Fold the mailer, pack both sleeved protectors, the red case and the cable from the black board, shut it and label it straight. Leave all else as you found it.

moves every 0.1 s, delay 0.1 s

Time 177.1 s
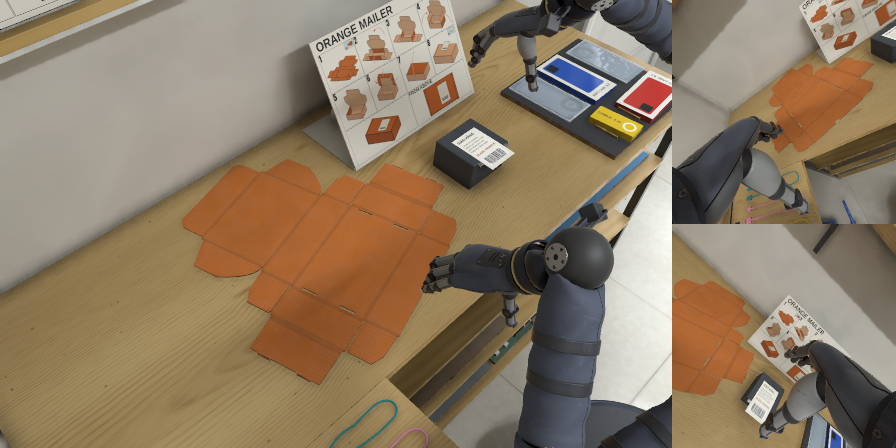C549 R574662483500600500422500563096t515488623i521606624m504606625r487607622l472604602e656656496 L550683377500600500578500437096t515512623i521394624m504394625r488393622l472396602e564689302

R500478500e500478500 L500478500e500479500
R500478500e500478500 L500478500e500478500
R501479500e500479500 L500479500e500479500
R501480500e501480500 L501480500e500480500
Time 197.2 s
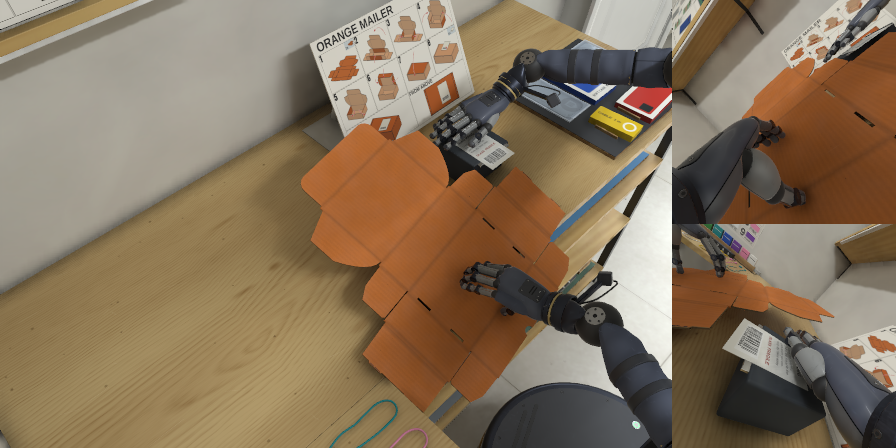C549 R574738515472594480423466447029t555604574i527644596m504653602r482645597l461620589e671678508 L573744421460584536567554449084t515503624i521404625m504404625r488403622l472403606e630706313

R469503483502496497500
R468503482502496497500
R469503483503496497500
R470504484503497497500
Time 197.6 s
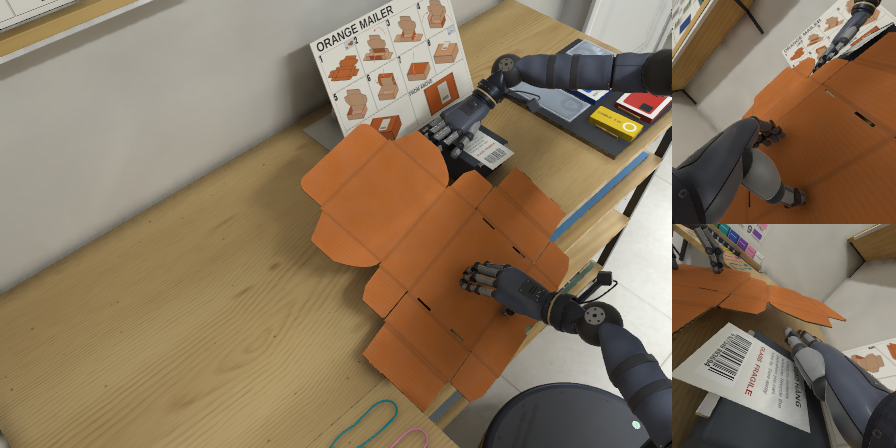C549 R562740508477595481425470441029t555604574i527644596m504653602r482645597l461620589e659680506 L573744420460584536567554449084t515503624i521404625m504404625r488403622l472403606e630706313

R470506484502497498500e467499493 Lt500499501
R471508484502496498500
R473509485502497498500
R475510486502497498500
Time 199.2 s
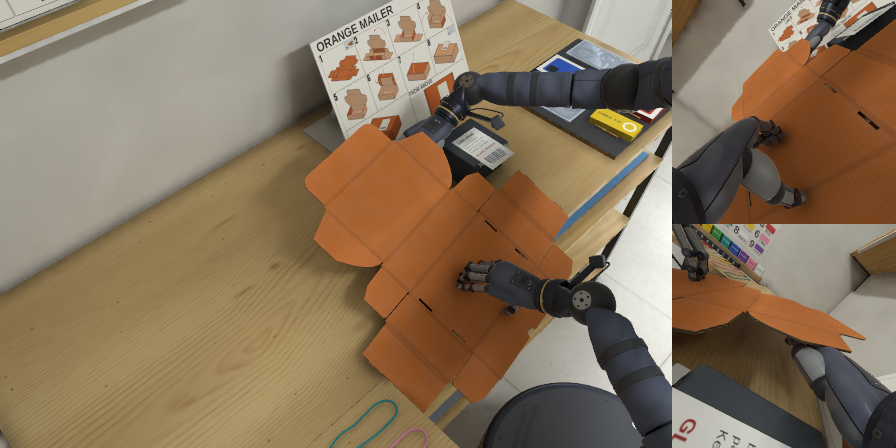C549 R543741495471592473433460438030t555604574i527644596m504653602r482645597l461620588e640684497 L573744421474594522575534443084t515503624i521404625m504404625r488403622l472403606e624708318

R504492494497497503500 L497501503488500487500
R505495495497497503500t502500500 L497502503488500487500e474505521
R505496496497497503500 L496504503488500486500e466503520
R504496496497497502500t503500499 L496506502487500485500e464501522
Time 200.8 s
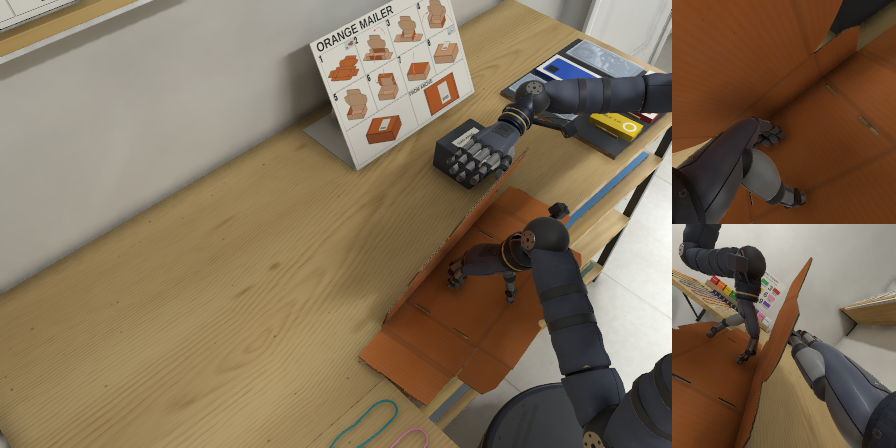C549 R573723469462580454449440438029t555605573i527644596m504653602r482645597l460620588e678686500 L571742422512599489578484440085t515503624i521403625m504404625r488403622l472403606e599709335

R465510534t504498501e459503501 L499508499498499497500
R471512538t502499501e461500501
R485513542500501500500 Lm500498502
R498512546
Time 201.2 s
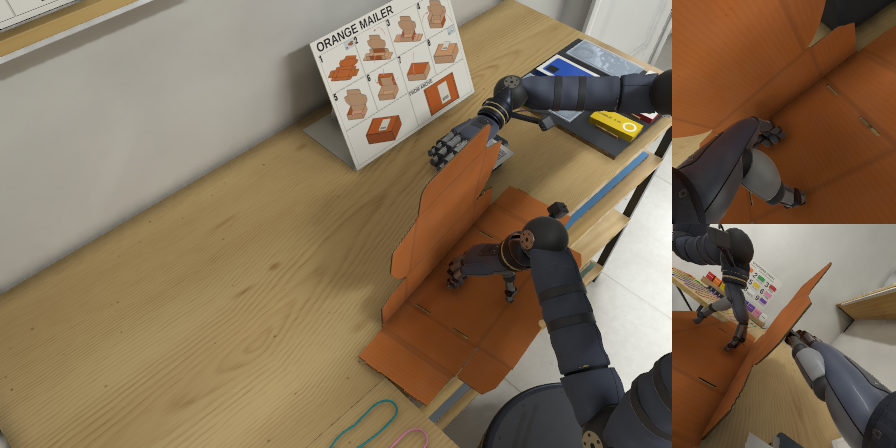C549 R562727480462580453450440438030t557603574i527644596m504653602r482645597l460620588e663687500 L571742422513599489578483440083t515503624i521404625m504405625r488403622l472403606e599709336

R506505548 Lm500497502
R509495546501501500500 L501508498
R514481540
R517470534501501499500t498501500 Lm500497501
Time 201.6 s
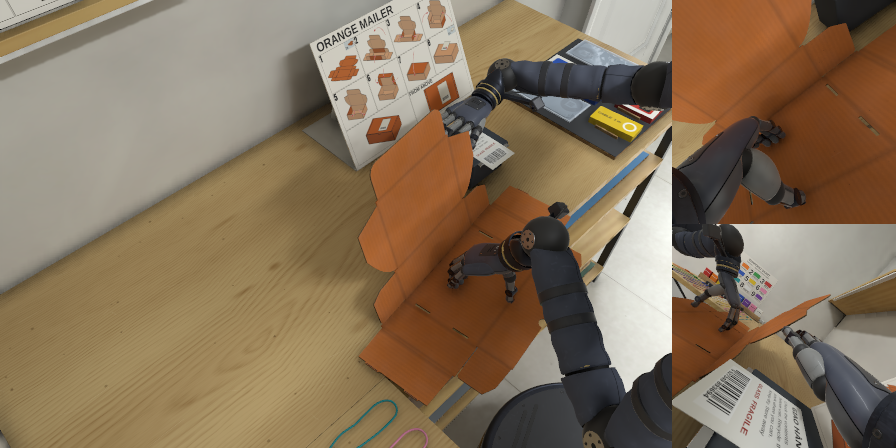C549 R563728500461580453449439439030t558603574i527644597m504653602r482645597l460621588e656684502 L571741422513599489578484440084t515503624i521404625m504404625r488403622l472403606e599709336

R519464531500501499500e516480518 Lm500496501
R518466529500501500500
R511480518t501500500
R502494506
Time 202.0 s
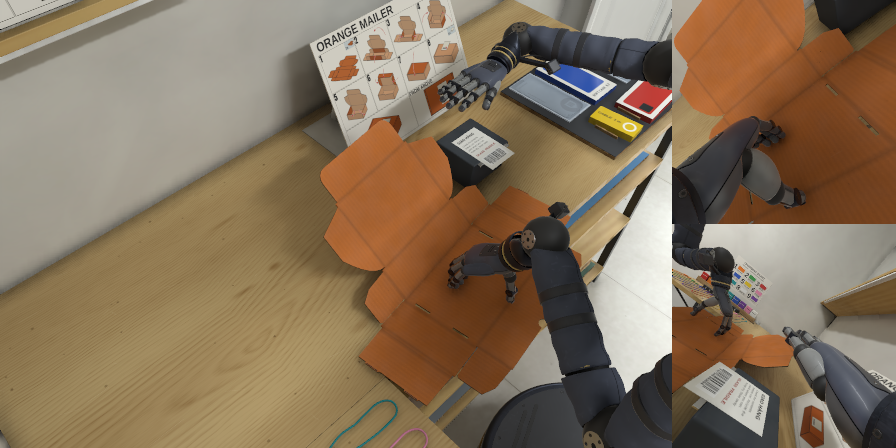C549 R571714515461580455448440439029t556604574i527643597m504653602r482645597l460621588e662676509 L571741422513599489578484440084t515503624i521404625m504403625r488403622l472403606e599709336

Rt499500500
Rt497501500
Rt496501500
Rt499501500
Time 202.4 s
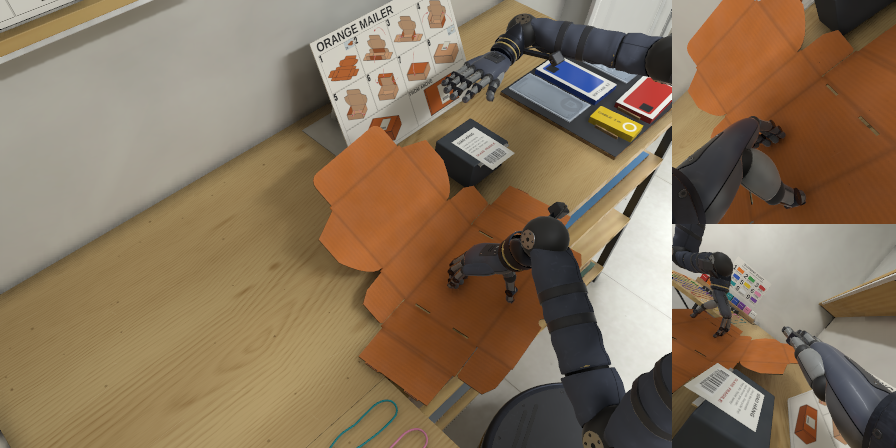C549 R572713516461580455448440439030t557604574i527644597m504653602r482645597l460621588e662675510 L571741422513599489578483440084t515503624i521404625m504404625r488403622l472403606e599709336

hold
R498501501l500502497
hold
Lm500496501
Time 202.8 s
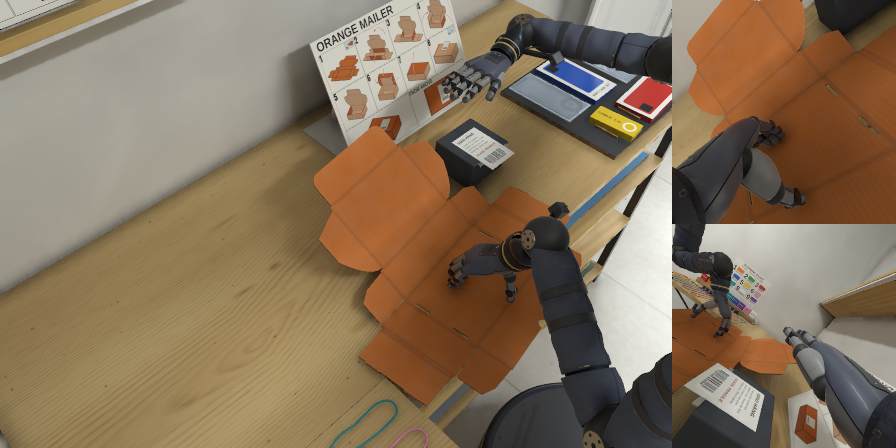C549 R572713516461580455448440439029t556604574i527644597m504653602r482645597l460621588e662675510 L571741422513599489578483440084t515503624i521404625m504404625r488403622l472403606e599709336

hold
hold
R503517501505504495500 L501509498499500499500
R506534501509509490500 L501509498500500500500
R506540499511511488500 L501509497500499501500
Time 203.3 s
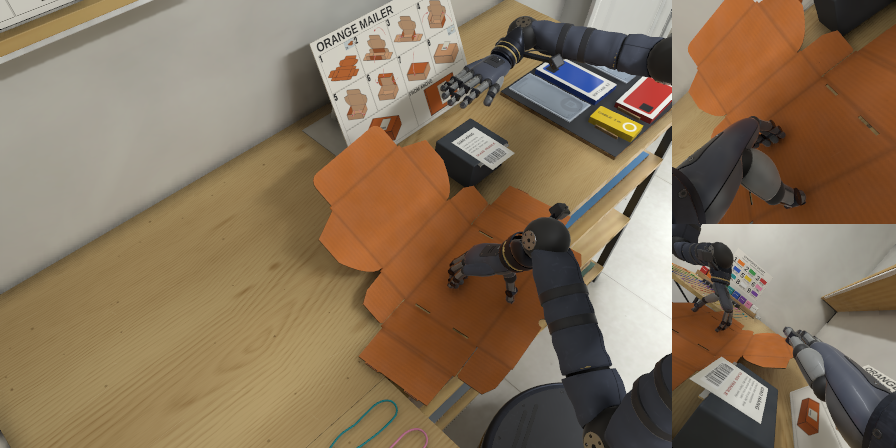C549 R573718517463584460442446439029t556604574i527644597m504653602r482645597l461621588e663676510 L571742422511599490578485440084t515503624i521404625m504404625r488403622l472403606e599709335

R502539497511510489500 L501510497501499501500
R493536492508508491500e503504497 L501510498501500500500
R483529486505505494500 L500509498501500500500
R473518482503501497500 L500509498501499500500
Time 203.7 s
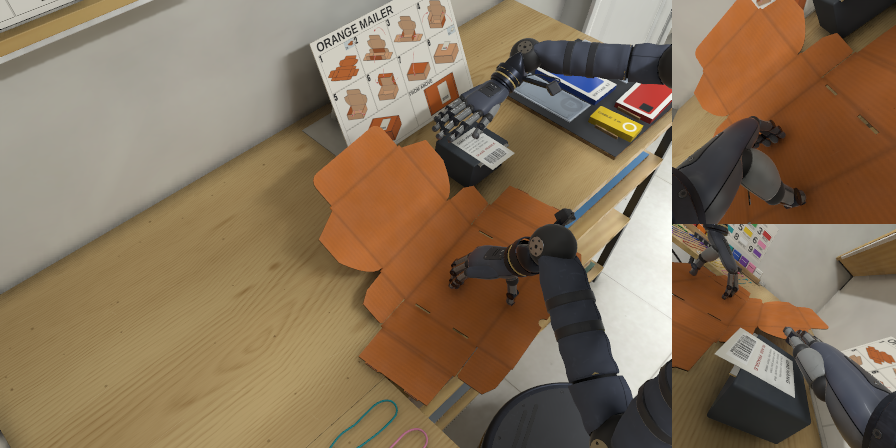C549 R573734515473593477427464442029t556604574i527644597m504653602r482645597l461621588e668678508 L572742422507600493579490439084t515503624i521404625m503403625r488403622l472403606e600709333

R469510480502498498500 L501510498501499501500
R467505479501497499500 L501510498500500501500m501497501
R468504478501496500500 L501509498500500500500
R471501478501496500500
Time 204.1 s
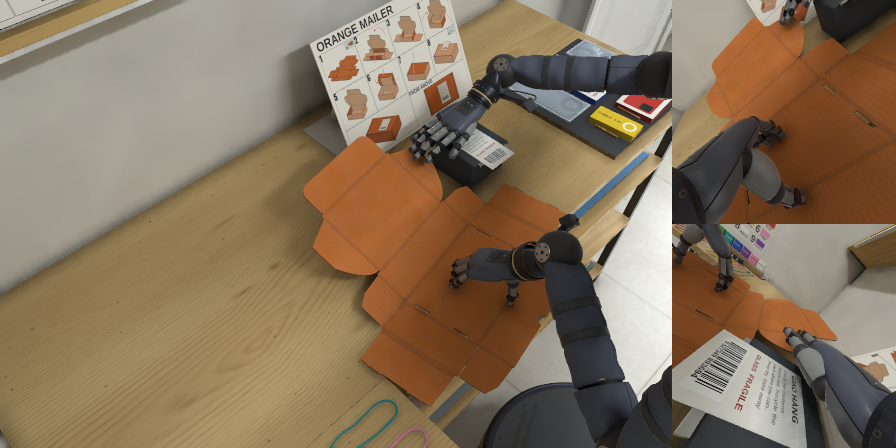C549 R560739505475594478428467439029t556604574i527644597m504653602r482645597l461621588e658681505 L572743422502600497579496439085t515503624i521404625m504402625r488403622l472403606e602709330

R475499477500497500500 Lm501500502
R481496477497497503500
R489495477493496507500
R498495480490496510500 Lm501500501
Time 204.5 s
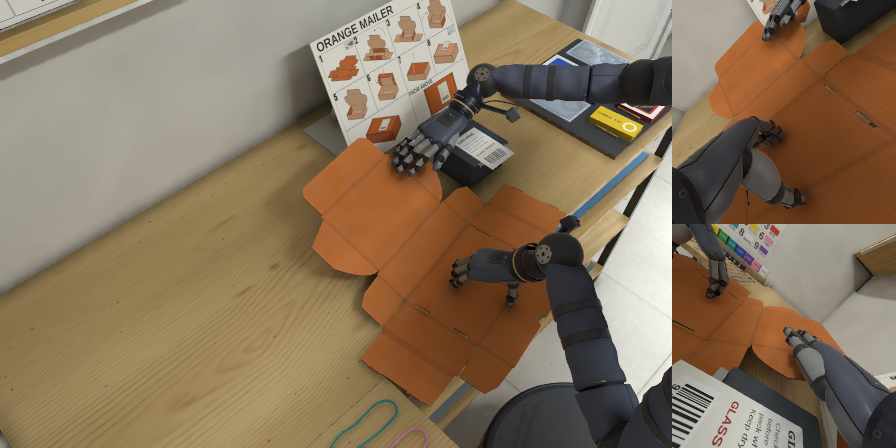C549 R550737495474593474433463436029t556604574i527644597m504653602r482645597l461621588e649683501 L572743422502600497579497439085t515503624i521404625m504402625r488403622l472403606e602709330

R506494483488496512500e508510492 Lm501501501
R511491483489495511500
R515487482491495509500
R521483479495497505500
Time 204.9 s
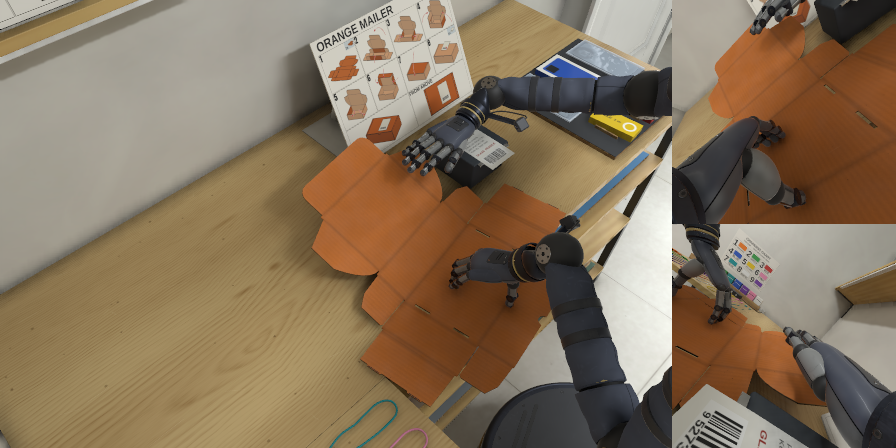C549 R553733486462582458445443439029t556604574i527644597m504653602r482645597l461621588e652687498 L572743422502600497579497439085t515503624i521404625m504402625r488403622l472403606e602709330

R528481476498498501500 L501508498499500498500m500502501
R532482475
R532485474e541494505
R532490473e539493504 Lm501503502
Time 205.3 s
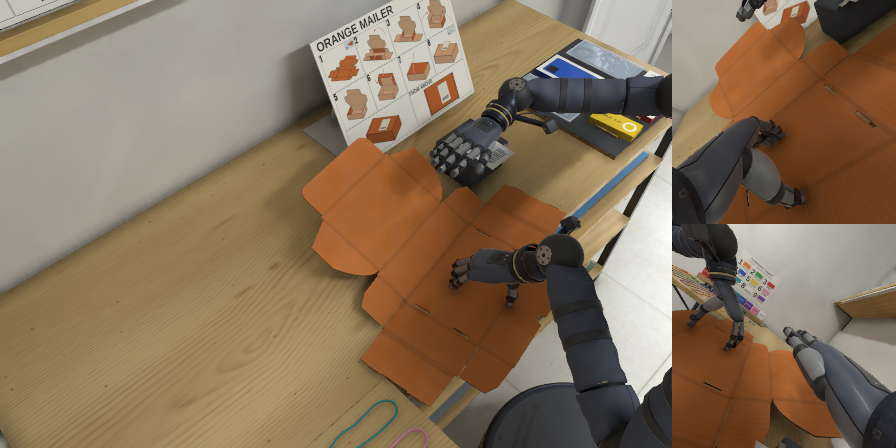C549 R566725476461580455447440439029t556604574i527644597m504653602r482645597l461621588e668688499 L572743422502600498579498439085t515503624i521404625m504402625r488403622l472403606e602709329

R533495472e538493500 Lm501503502
R534501472e536494497
R531505474e531494495
R519504484 Lm500503501
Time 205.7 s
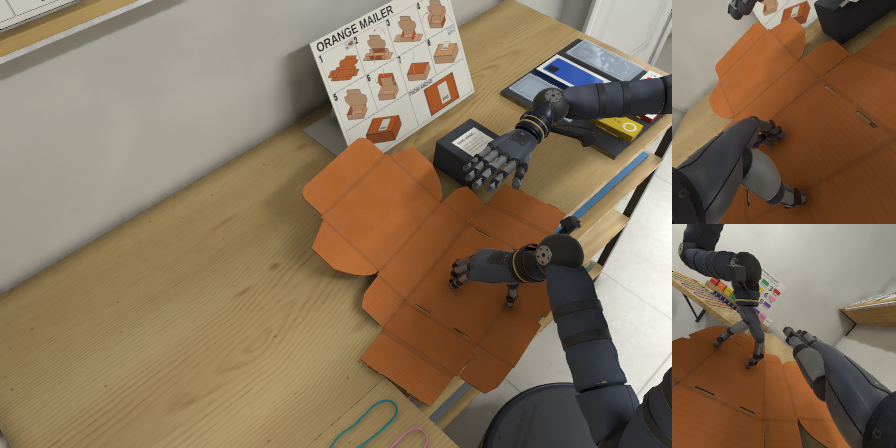C549 R581724463461580455447440439029t556604574i527644597m504653602r482645597l461621588e685685500 L572743422502600498579498439085t515503624i521404625m504402625r488403622l472403606e602709329

Lm500504501
R499501500
hold
Lm501504501
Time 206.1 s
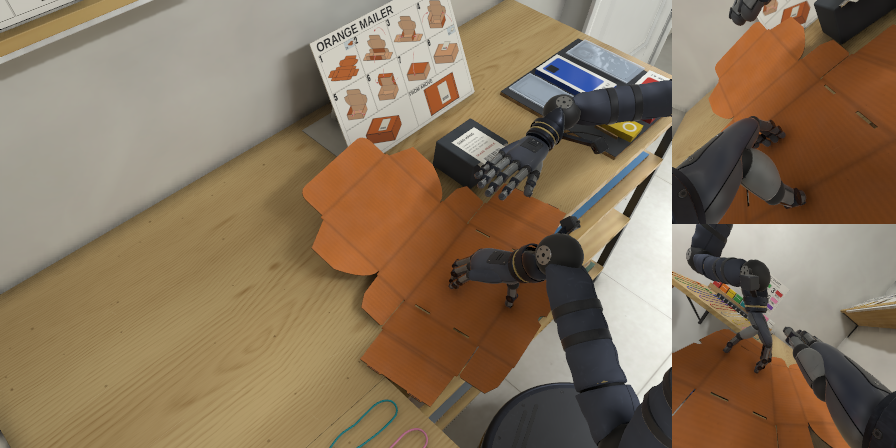C549 R584724461461580454448440440029t556604574i527644597m504653602r482645597l461621588e689684499 L571743422502600498579498439085t515503624i521404625m504403625r488403622l472403606e602709329

Lm501504502
R501500503
R510501518 Lm501505502
R521501534
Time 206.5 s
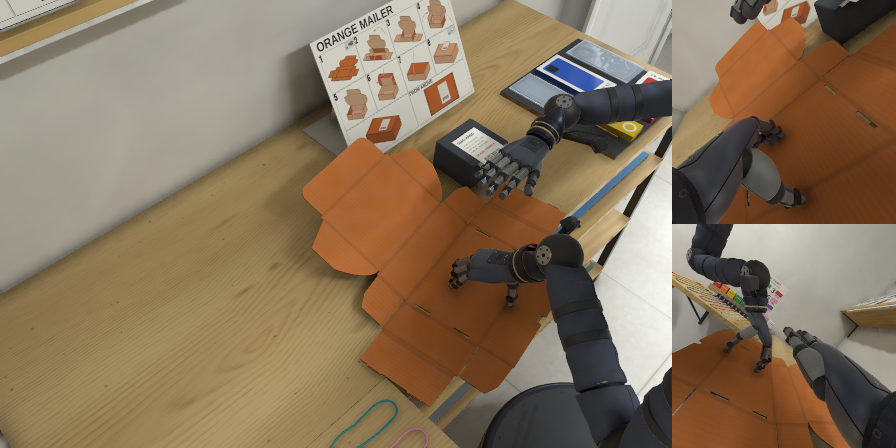C549 R585724462461580454448440440029t556604574i527644597m504653602r482645597l461621588e689684499 L571743422502600498579498439085t515503624i521404625m504403625r488403622l472403606e602709329

R525500541
R525501542e513485507 Lm500505501
R523501542e510486508
R518502543e505489507 L502507498499499498500
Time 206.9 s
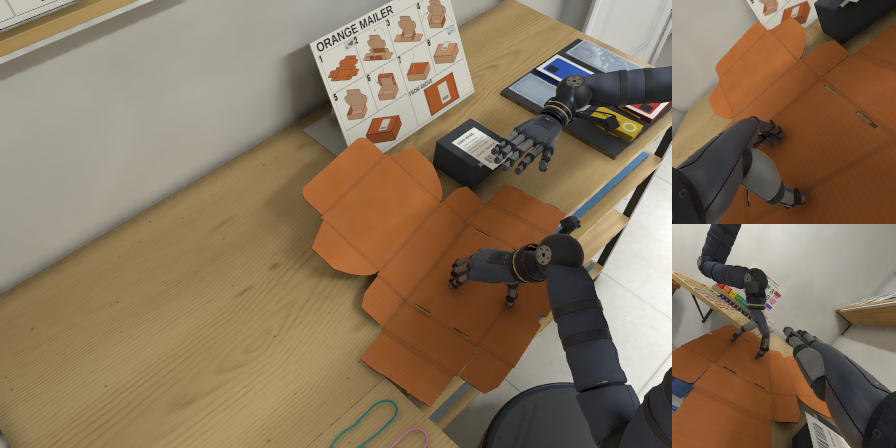C549 R595724480461580454448440440029t556604574i527644597m504653602r482645597l461621588e696678501 L571743422501600498579498439085t515503624i521404625m504403625r488403622l472403606e602709329

R505504543502502498500 L503503497503499503500
R490507541503503497500 L505499496507500508500m500506501
R476509535503504496500 L505497496510500511500
R466510530504505496500 L504498496512499512500m500498499
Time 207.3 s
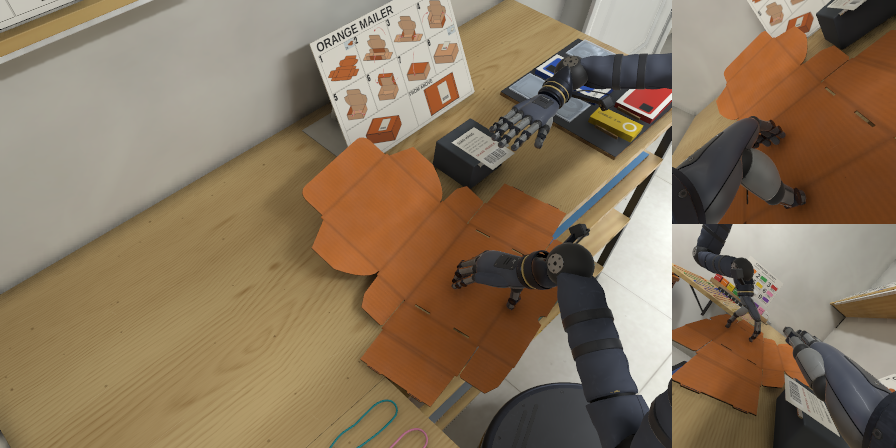C549 R595727498462582457444443440029t556604574i527644597m504653602r482645597l461621588e694676504 L573743421493600505579509440082t515503624i521404625m504408626r488403622l472403606e605709325

R462510528505505496500 L504502496512500512500m500496499
R462510527505505496500 L504504496512500513500e514494479
R462510527504505496500 L504506497512500513500
R464510525504505496500 L504506497511501512500t500500501m500499500
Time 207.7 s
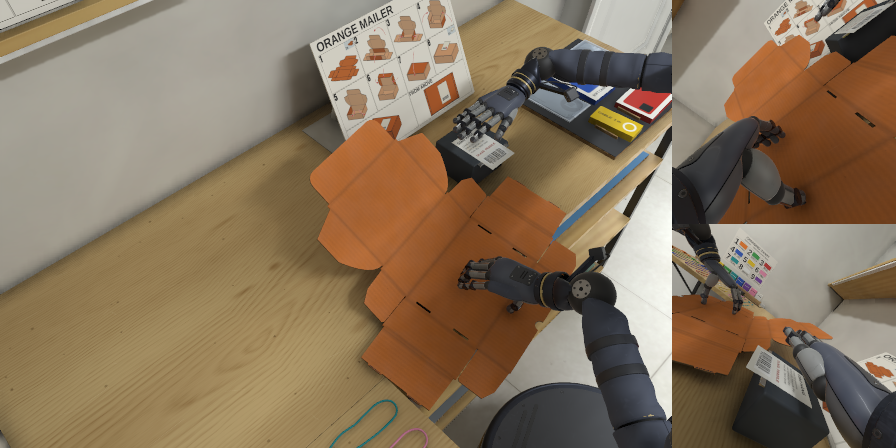C549 R579731511464586465437450441029t556604574i527644597m504653602r482645597l461621588e676681505 L574743420474594522575534444084t515503624i521404625m504405625r488403622l472403606e611707316

R477506515 L502504498507501508500t500500501
L501502499
hold
hold
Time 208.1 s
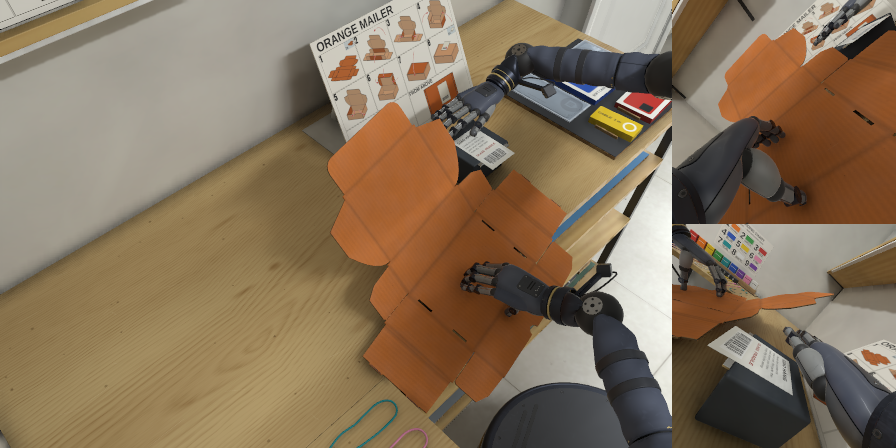C549 R571734516465588468433453442029t556604574i527644597m504653602r482645597l461621588e663681505 L574744420466589529571545446084t515503625i521404625m504404625r488403622l472403606e616706312

hold
hold
R489501489499499501500e494501499 Lt500500499
R479502479498498503500
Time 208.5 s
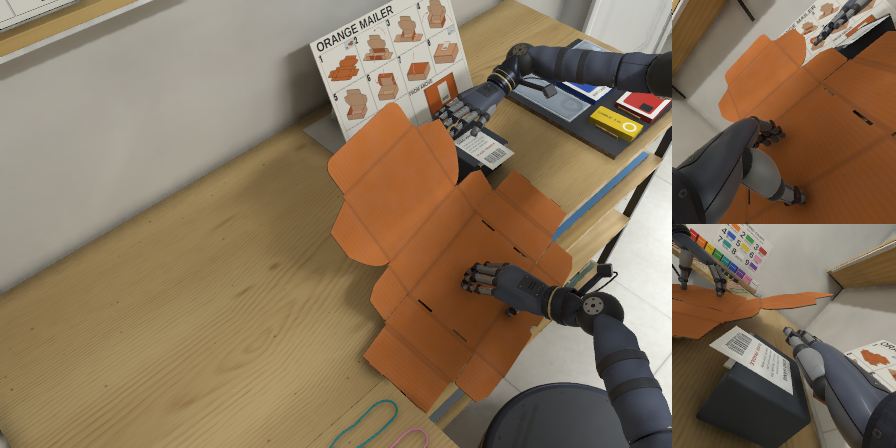C549 R571734516465588469433453442029t556604574i527644597m504653602r482645597l461621588e664681505 L574744420466589530571545446084t515503625i521404625m504404625r488403622l472403606e616706312

R475503474497497504500
R475504474497497503500
R475503475497497503500
R476501476497497503500
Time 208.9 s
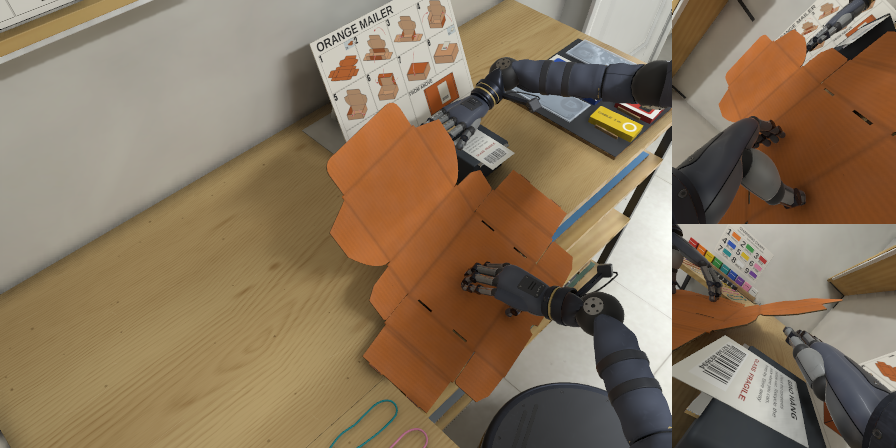C549 R560735504462585463438447441029t556604574i527644597m504653602r482645597l461621588e656684502 L574744420466589530571545446084t515503624i521404625m504404625r488403622l472403606e616706312

R477500476497498503500
R478499477498498503500
R479499477498498503500
R480498479498498503500
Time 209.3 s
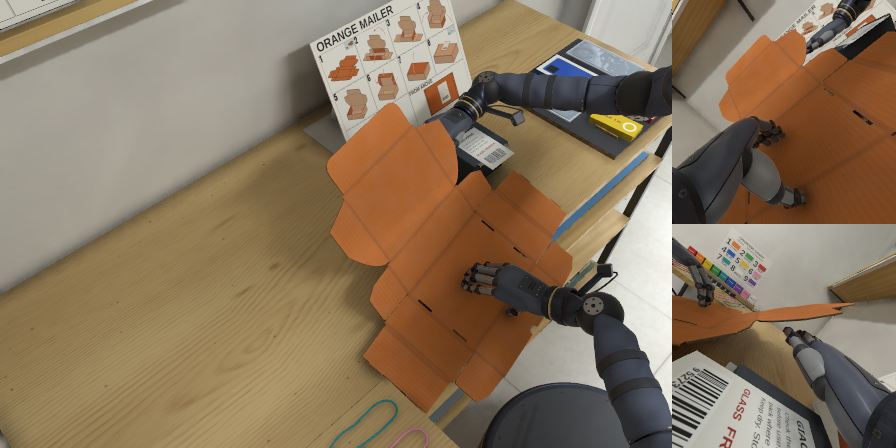C549 R550735494460582458443442441029t556604574i527644597m504653602r482645597l461621588e648687497 L574744420466589530571545446084t515503624i521404625m504404625r488403622l472403606e616706312

R487499487 Lt500500501
R496499496499499501500e496498501
hold
R501500501500500500500
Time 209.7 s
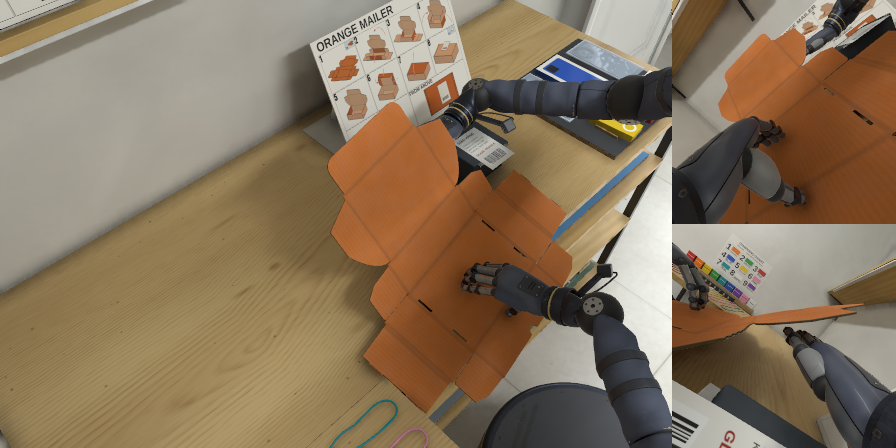C549 R545734489459580456446440442029t556604574i527644597m504653602r482645597l461621588e643688495 L574744420466589530571545446084t515503625i521404625m504404625r488403622l472403606e616706312

R501499500 L499501501499500499500
R503494498500499500500 L498500501496499495500
R506489496500498500500 L497499502492499490500
R505493497500498500500 L497499503489499488500t501499499
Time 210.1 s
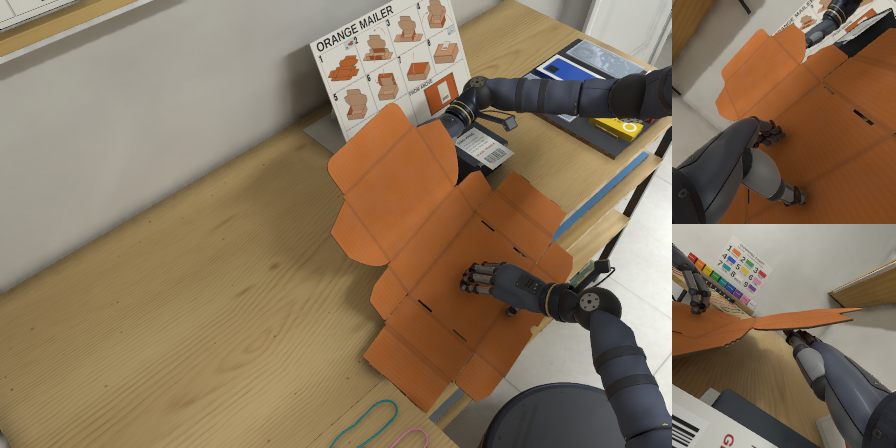C549 R546732488460580455446440441029t556604574i527644597m504653602r482645597l461621588e644687496 L574744420471592525574538445084t515503625i521404625m504404625r488403622l472403606e615707313

R503500498 L497499503488500487500t500500499
R502504498500499500500 L497499503488500487500
R502505498500498500500 L496500503489500487500t500501500
R504506497 L497502503488500487500
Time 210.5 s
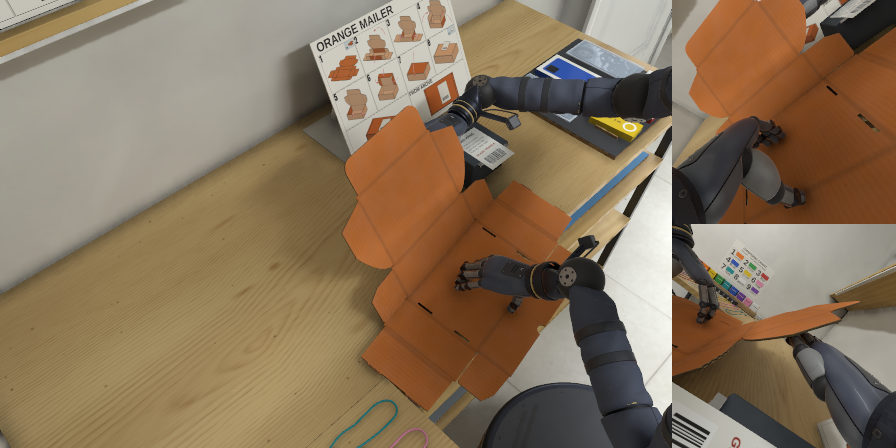C549 R548732487460580455447440440029t556604574i527644597m504653602r482645597l461621588e646688496 L573744421490599509579513441084t515503624i521404625m504404625r488403622l472403606e609709321

R507504494500498500500 L498504502488500488500
R514495489t499500500 L499505501493500492500
R522484483500498500500 Lm500500501
R527481479
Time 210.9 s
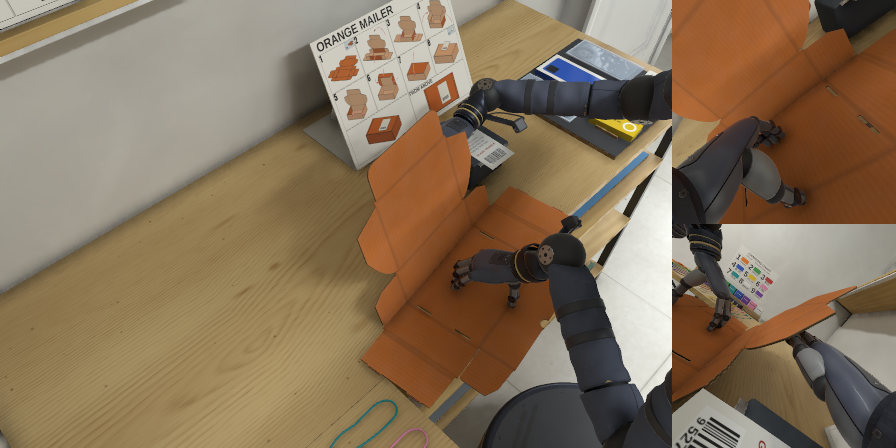C549 R553732484462580454449440438029t555604574i527644597m504653602r482645597l461621588e650689496 L572743422502600498580497440084t515503624i521404625m504405624r488403622l472403606e604710330

R528482478e540497508
R529486478 Lm501499502
R530490477
R530494477t502499500
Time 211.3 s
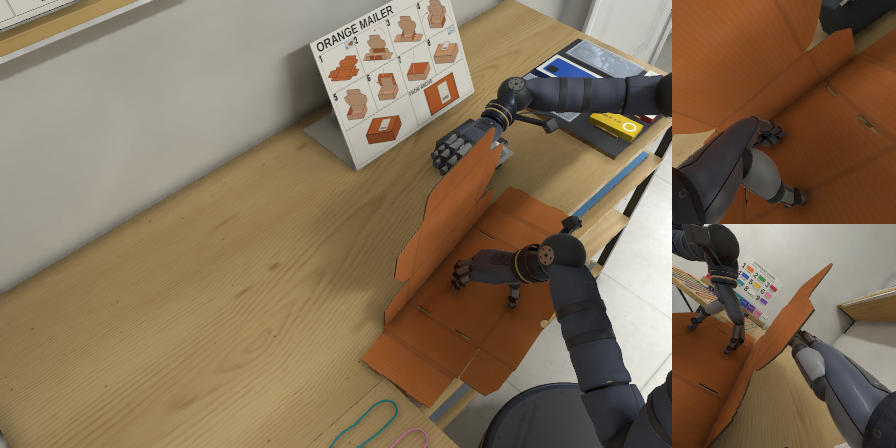C549 R566724474462580454449440438029t553604574i527644597m504653602r482645597l461621588e667688499 L573743422502600498580497440084t515503624i521403625m504404624r488403622l472403606e604710330

R530497476t503499500
R531501476 Lm501498502
R529505478
R517504487
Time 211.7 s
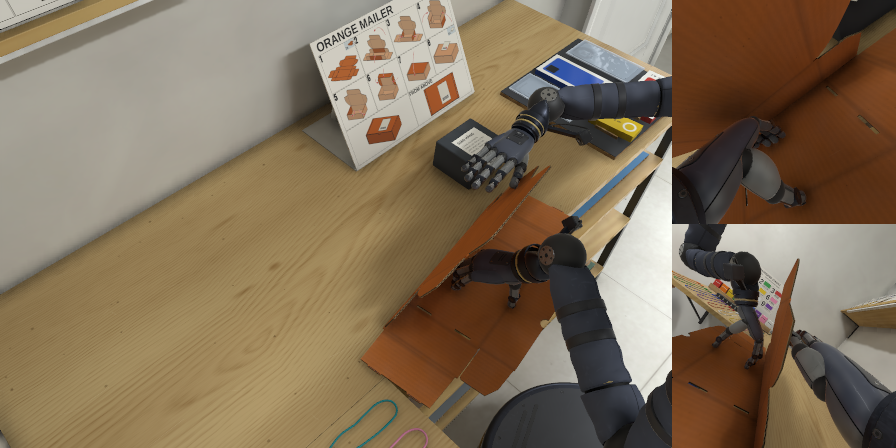C549 R580723464462580454449440438029t554604575i527644597m504653602r482645597l461621588e683687499 L573743422502600498580497440084t515503624i521403625m504404625r488403622l472403606e604710329

R505502496 Lm501498502
Rt501500500
hold
R496500503t501500500
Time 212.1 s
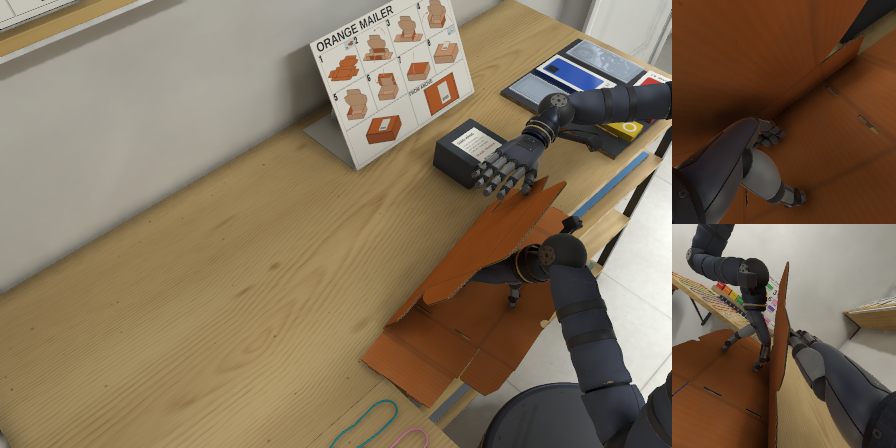C549 R583724461462580453450440438029t555604574i527644597m504653602r482645597l461621588e687686498 L573743422502600498580497440084t515503624i521403625m504404625r488403622l472403606e604710329

R484499514t502500500e485500505
R470498525500502499500
R463502531t503499500
R464507531500501500500
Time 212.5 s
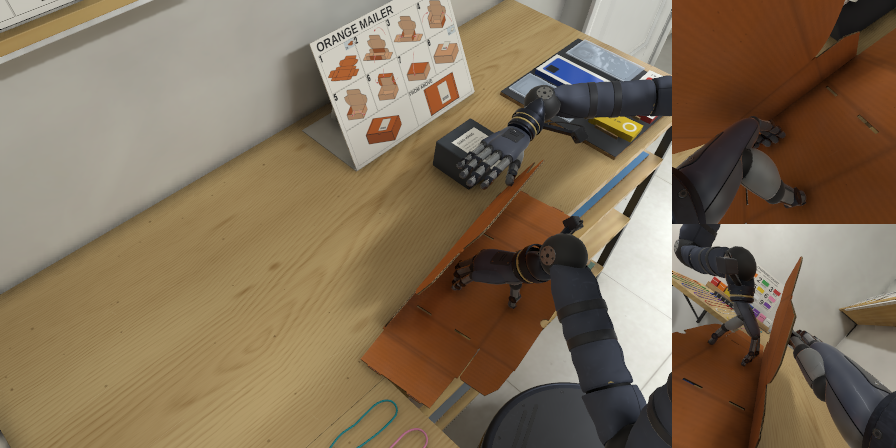C549 R574724469462580454448440439029t556604574i527644597m504653602r482645597l461621588e681687499 L573743422502600498580498440084t515503624i521403625m504404626r488403622l472403606e604710329

R473510533
R483513537t502499500 Lm501497501
R494514542t501499500
R503511545500501500500t500500501
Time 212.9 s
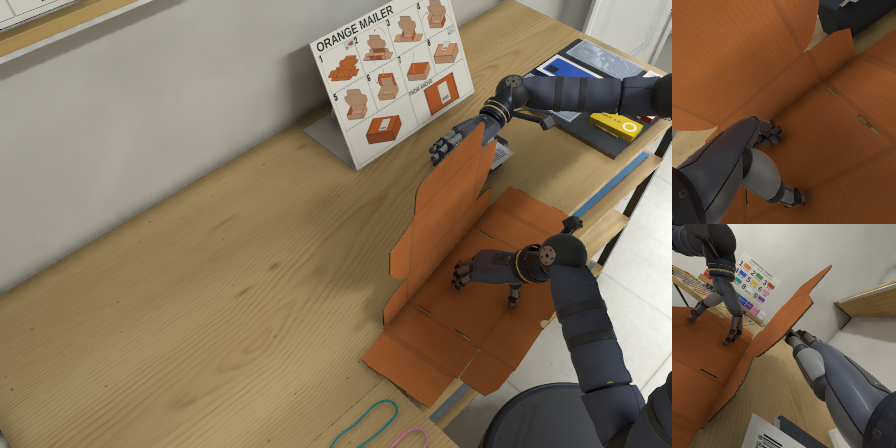C549 R564728484461580454448440439030t557603574i527644597m504653602r482645597l461621588e666689499 L573743422502600498580498440084t515503624i521403625m504404626r488403622l472403606e605710329

R510501544e495489511 Lm501497500
R514490540501501500500e502486514
R517479535t499501500e509484515 L501508499
R518471531
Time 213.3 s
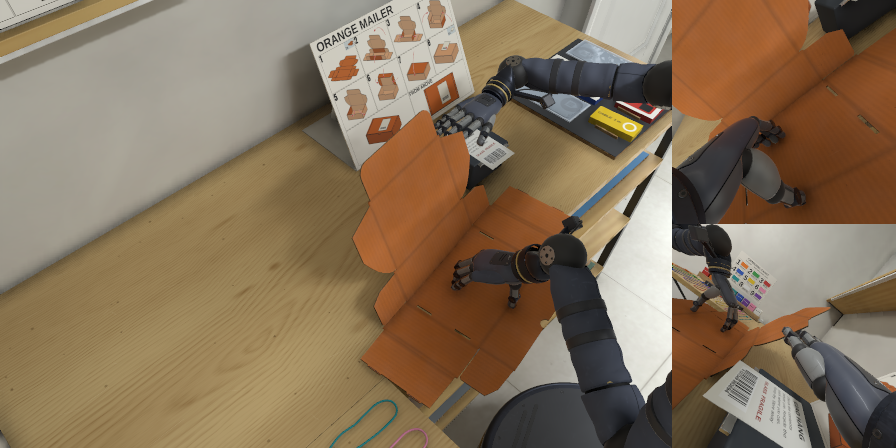C549 R569727502460580454448440440030t557603575i527643597m504653602r482645597l461621588e662685502 L573743422502600498580497440084t515503624i521403625m504404625r488403622l472403606e605710329

R519468529
R518469526
R511482516
R503494506 Lm501498502
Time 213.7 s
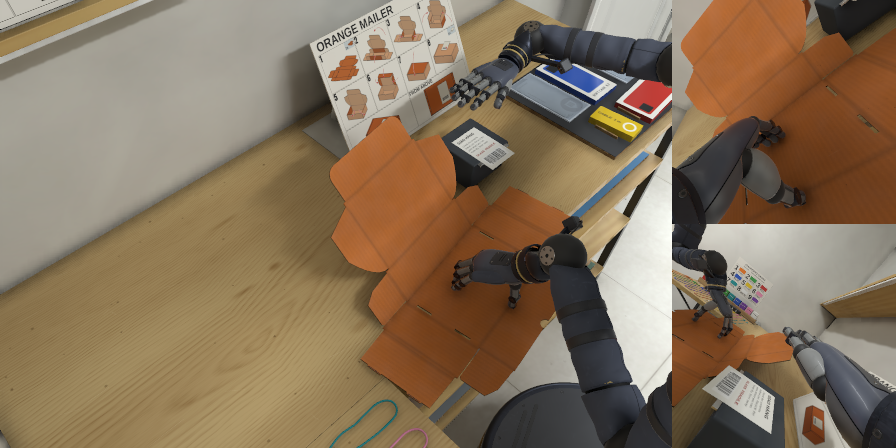C549 R577713514460580455448440440030t556604575i527644597m504653602r482645597l461621588e668677508 L573743421502600498580497440085t515503624i521403625m504403625r488403622l472403606e605710329

hold
hold
L500506499498501498500
L499505499
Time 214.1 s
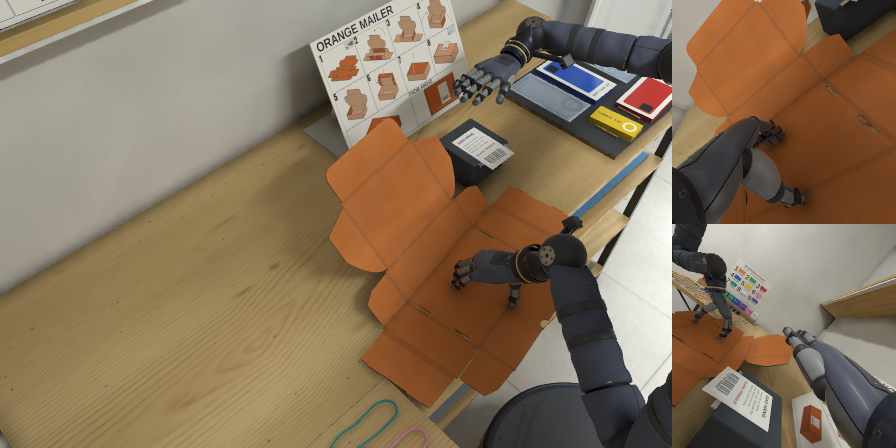C549 R577713514461580455448440440030t556604575i527644597m504653602r482645597l461621588e668677509 L573743422502600498580497440084t515503624i521403625m504404625r488403622l472403606e605710329

R499501500 L496505500
L493505501e491499502
L490506501499501498500m501495501
L489506501m500493501
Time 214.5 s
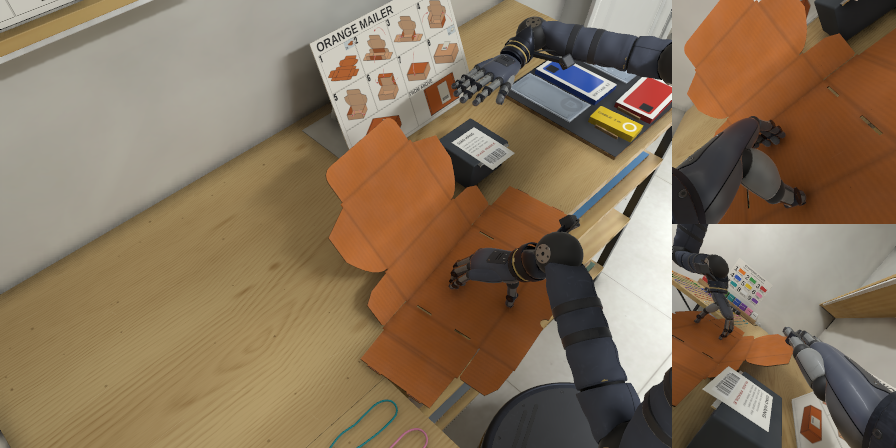C549 R577713514461580455448440440030t556604575i527644597m504653602r482645597l461621588e668677509 L571743422502600497579496439082t515503624i521403625m505408626r488403622l472403606e603709330

L492506500m499490501
L495503499m499488500
L497486499m498488500
L498469499m498490500
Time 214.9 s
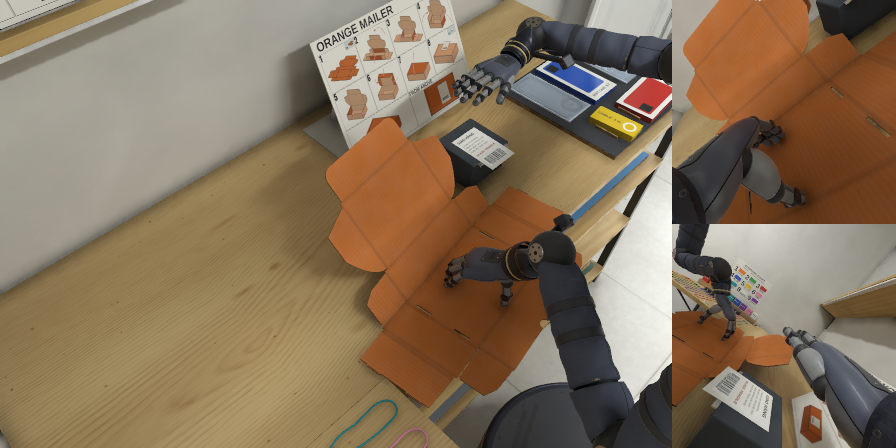C549 R577713514461580455448440440030t556604575i527644597m504653602r482645597l461621588e668677509 L569742422503600496579495439085t515503624i521403625m505402626r488403622l472403606e600709330

L499474500m499501499
L500491500499500500500m500505499
L500499500m500506499
hold
